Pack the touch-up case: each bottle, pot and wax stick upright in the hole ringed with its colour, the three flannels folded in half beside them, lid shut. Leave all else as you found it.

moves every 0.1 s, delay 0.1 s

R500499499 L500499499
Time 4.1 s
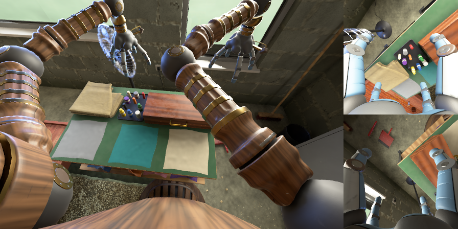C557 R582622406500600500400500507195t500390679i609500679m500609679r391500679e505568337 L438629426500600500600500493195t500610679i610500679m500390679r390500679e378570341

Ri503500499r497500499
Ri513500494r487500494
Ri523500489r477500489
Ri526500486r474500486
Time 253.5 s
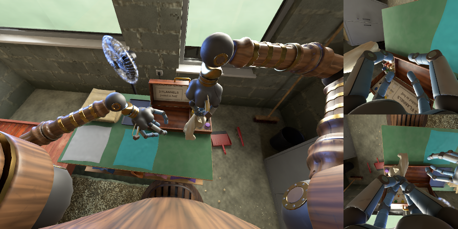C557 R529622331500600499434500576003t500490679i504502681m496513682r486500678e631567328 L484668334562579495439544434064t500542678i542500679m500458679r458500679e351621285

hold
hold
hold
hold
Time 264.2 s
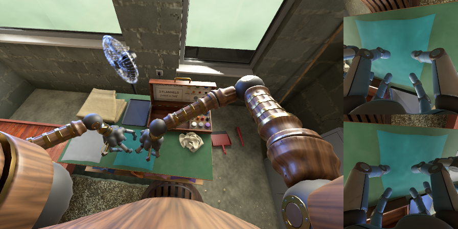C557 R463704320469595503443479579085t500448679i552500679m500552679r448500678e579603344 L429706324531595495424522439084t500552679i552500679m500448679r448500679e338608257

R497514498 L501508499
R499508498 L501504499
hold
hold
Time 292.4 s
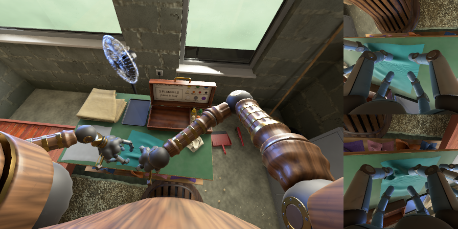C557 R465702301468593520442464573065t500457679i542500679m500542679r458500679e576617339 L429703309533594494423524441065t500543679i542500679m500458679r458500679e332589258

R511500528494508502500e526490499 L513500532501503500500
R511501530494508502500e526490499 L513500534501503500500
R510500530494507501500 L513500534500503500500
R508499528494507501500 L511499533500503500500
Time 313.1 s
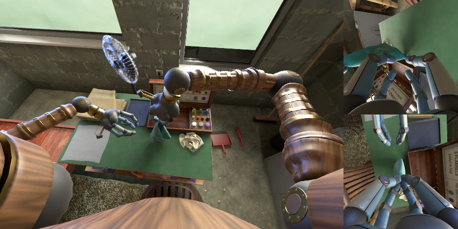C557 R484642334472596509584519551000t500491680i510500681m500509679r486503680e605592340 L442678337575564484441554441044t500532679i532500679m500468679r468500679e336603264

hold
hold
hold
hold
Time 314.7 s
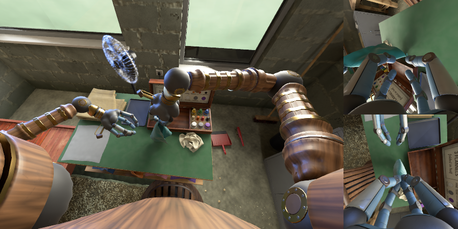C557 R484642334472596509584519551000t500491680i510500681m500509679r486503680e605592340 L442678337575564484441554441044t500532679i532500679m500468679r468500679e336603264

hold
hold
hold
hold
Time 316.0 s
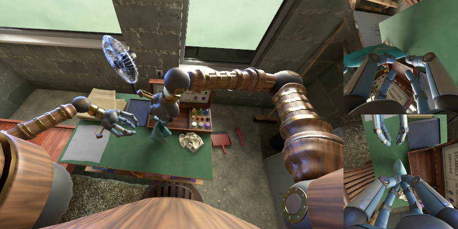C557 R484642334472596509584519551000t500491680i510500681m500509679r486503680e605592340 L442678337575564484441554441044t500532679i532500679m500468679r468500679e336603264

R501495500502494500500
R501494501502492499500
R501493501502492499500e502490502
R500493501503492499500e501488503
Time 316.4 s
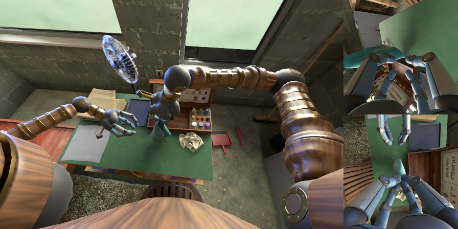C557 R484640335472596509579517559000t500491680i510500681m500509679r486503680e606591340 L442678337575564484441554441044t500532679i532500679m500468679r468500679e336603264

R501493501503491499500
R501494500503490499500
R501494501503490499500t500515491i476500485m500480487r521497487
R500493501503489499500
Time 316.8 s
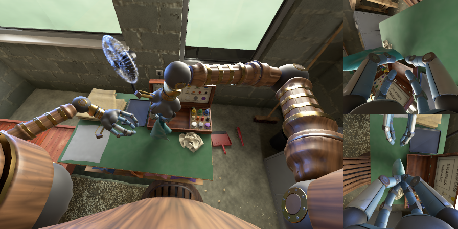C557 R485637336472596510570513571000t500491680i510500681m500509679r486503680e606586341 L442678337575564484441554441044t500532679i532500679m500468679r468500679e336603264

R500493501503489499500t500513492i478500487m500482489r519497489
R501494500503489499500t500516491i474500484m500479487r523497487
R501494500503488499500t500515491i476500485m500481488r521497487e502490501
R501493501504488499500t500516490i474500483m500479486r523497486
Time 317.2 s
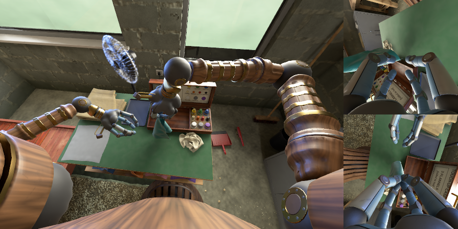C557 R485634336472596509556509582000t500491680i510500682m500509679r487503680e606583342 L442678337575564484441554441044t500532679i532500679m500468679r468500679e336603264

R501494501504487499500t500518489i471500481m500476484r526497484
R500494500504487499500t500520487i468500478m500472481r529497481
R501493501504487499500t500523485i465500474m500470478r532497478
R501493501504486499500t500525483i462500471m500467475r535497475
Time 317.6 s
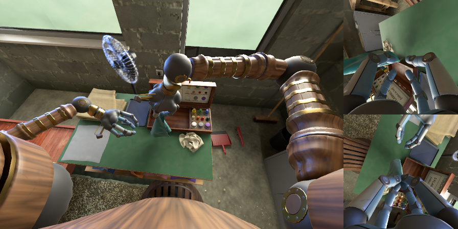C557 R484632337472595510539502592000t500491679i510500681m500509679r487503680e606579342 L442678337575564484441554441044t500532679i532500679m500468679r468500679e336603264

R501494501504486498500t500526482i460500469m500466473r536497473
R500494501504485498500e500488502
R500494500504485499500m500466474
R501493500505485499500
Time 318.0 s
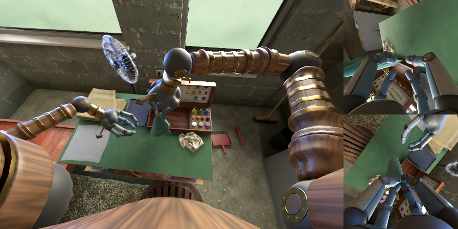C557 R485628338472596509517496598000t500491679i510500681m500508679r488503679e607574343 L442677337575564484441554441044t500532679i532500679m500468679r468500679e336603264

R501493500505484499500t500523485i463500473m500469477r532497477
R501494501505484498500t500520487i468500478m500473481r528496481
R501494501505484498500t500522485i465500474m500470478r531496478
R500496500505484499500t500525483i462500471m500467475r534496475e502492499
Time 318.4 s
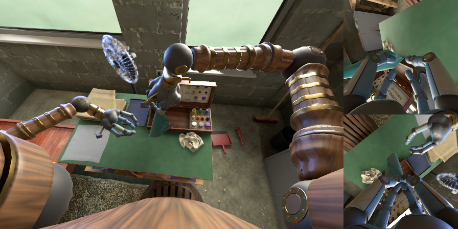C557 R485626339472596510492488599000t500491679i510500681m500508679r488504679e607571343 L442677337575564484441554441044t500532679i532500679m500468679r468500679e336603264

R500498499505484499500i460500470m500466474r535496474e501494500
R501500499505484498500 Le500500502
R501500499505483498500
R500498499505483498500
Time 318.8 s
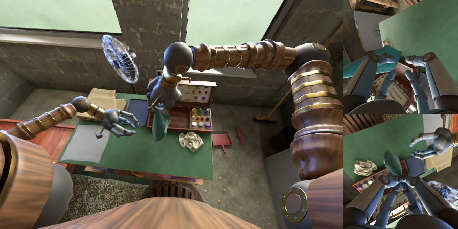C557 R485626339472596510468481593000t500491679i510500681m500508679r488504679e607570343 L442678337575564484441554441044t500532679i532500679m500468679r468500679e336604264

R500501498505483498500
R501500499505483499500
R501499498505483499500
R501499498505483498500
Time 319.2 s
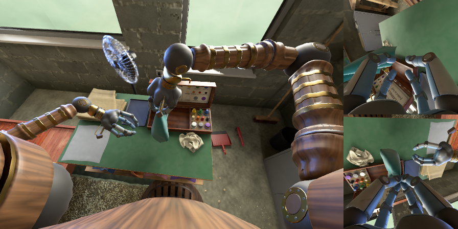C557 R485626339472595510444475579000t500491679i510500681m501508679r488504679e607568343 L442678337575564484441554441044t500532679i532500679m500468679r468500679e336603264

R501500499505483498500
R500500499505483498500e502495500
R500499499505483498500
R500499499505483498500
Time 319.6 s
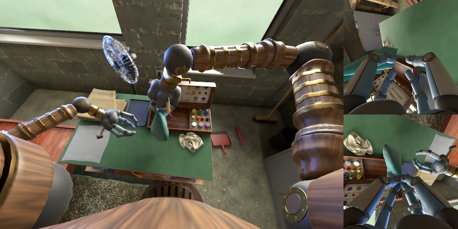C557 R485627339472596509424472559000t500491679i510500681m501508679r488504679e607568343 L442679337575564484441554441044t500532679i532500679m500468679r468500679e336604264

R501500498505484499500
R501499498505484499500
R501499499505483498500t500523484i463500473m499469477r532496477
R500500499505484498500t500520487i468500477m499473481r527496481
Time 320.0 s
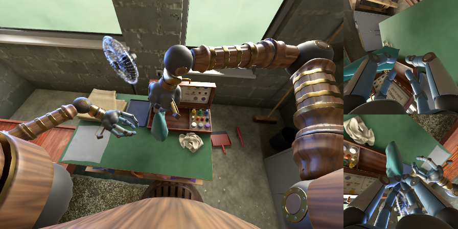C557 R485627339472596510411470535000t500491679i510500681m501508679r488504679e608567343 L442679337575564484441554441044t500532679i532500679m500468679r468500679e336604264

R500500499504484499500t500522485i465500474m499470478r530496478e500496500
R501499498504484499500t500525483i462500471m499467475r533496475
R501499499505484498500i460500470m499466474r535496474
R500499499505485499500t500526483
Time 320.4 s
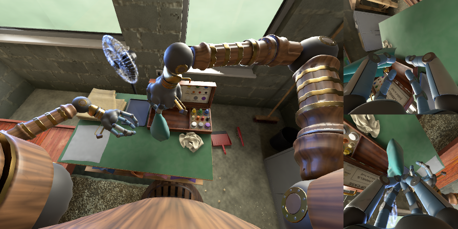C557 R485626339472596509405471510000t500491679i510500681m501508679r488504679e608564343 L442678337575564484441554440044t500532679i532500679m500468679r468500679e336603264

R500500499504485499500
R501500499504485498500t500523484i463500473m499469477r532496477
R501500498505486498500t500520487i468500477m499473481r527496481e501493500
R501499498505486499500t500519488i469500479m499475483r526496483
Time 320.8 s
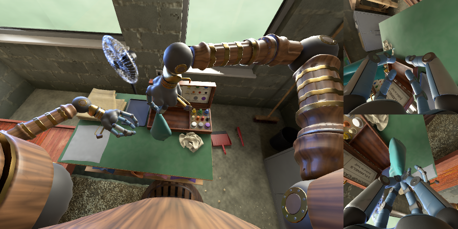C557 R485626339472596509405474486000t500491679i510500681m501508679r488504679e607563343 L442678337575564484441554441044t500532679i532500679m500468679r468500679e336603264

R501499499504486499500t500513493i478500487m499483490r517496490
R501499499504487499500t500514491i476500485m499481488r519496488
R500500499504488499500t500517489i472500482m499478485r523496485
R500500499503488499500t500516490i474500483m499479486r521496486
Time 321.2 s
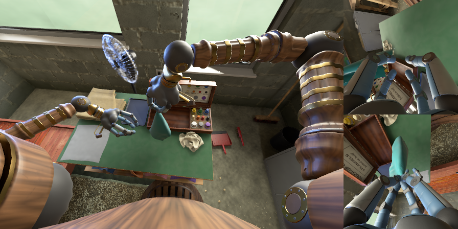C557 R485624339472595510410477464000t500490680i511499682m501509679r488504679e608560342 L442676337575564484441554441044t500532679i532500679m500468679r468500679e336602264

R501500498503488499500t500518490i472501482m499478486r523496486
R501499498504488499500t500514492i477501486m499483489r518496489e500495500
R501499499504489499500
R500500499503489499500t500516491i474501484m499479487r521496487
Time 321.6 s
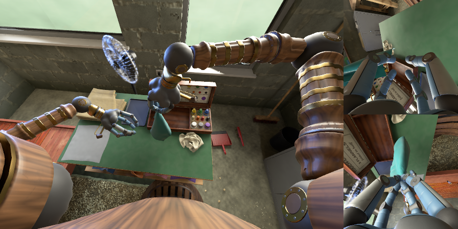C557 R485626339472595509418481447000t500490680i511500682m501509679r488504679e608562342 L442678337575564484441554441044t500532679i532500679m500468679r468500679e336604264

R500501499503490499500t500519488i470500480m499476484r525496484
R501499499503491499500t500514492i477500486m499483489r518496489
R501499498503491499500
R500499498503491499500
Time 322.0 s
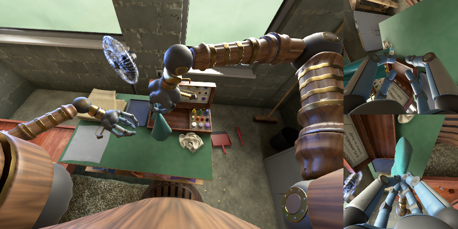C557 R485627339472596509426485434000t500490680i511500682m501509679r488504679e608561342 L442679337575564484441554441044t500532679i532500679m500468679r468500679e336604264

R500499499503491499500
R501499499502492499500
R501500499502494500500
R500500499502496500500
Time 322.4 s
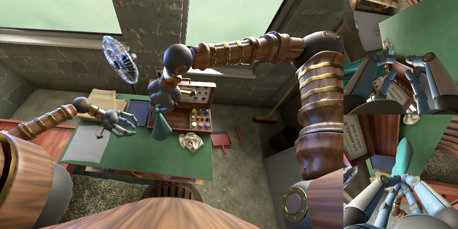C557 R485627339472596509435488425000t500490680i511500682m501509679r488504679e608560343 L442679337575564484441554441044t500532679i532500679m500468679r468500679e336604264

hold
R501499499500500500500
hold
hold
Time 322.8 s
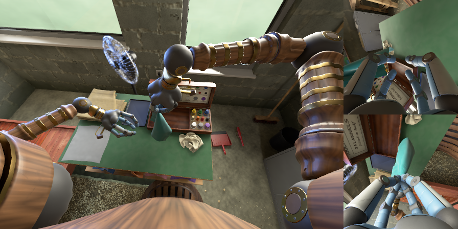C557 R485627339472596510437489423000t500490680i511500682m501509679r488504679e608560342 L442679337575564484441554441044t500532679i532500679m500468679r468500679e336604264

L501495503500500499500
L502491506
L504488509500500498500i499500500m500501500r501500500
L505486511499500497500t500499500
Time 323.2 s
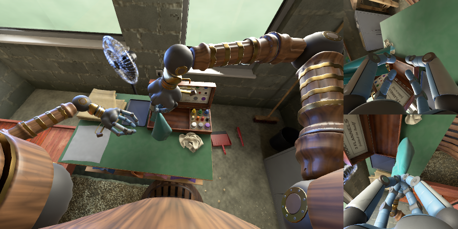C557 R485627339472596510437489423000t500490680i511500682m501509679r488504679e608560342 L443676339576563484441555440044t500532679i532500679m500468679r468500679e337604265

L506485512499500497500t500497499i495500499m500504499r504500499
L507485513500500496500t500498500i498500500m500501500r501500500
L508486514500500496500t500498499i497500499m500503499r503500499
L510487513499500496500t500496498i493500497m500507497r507500497e503504516
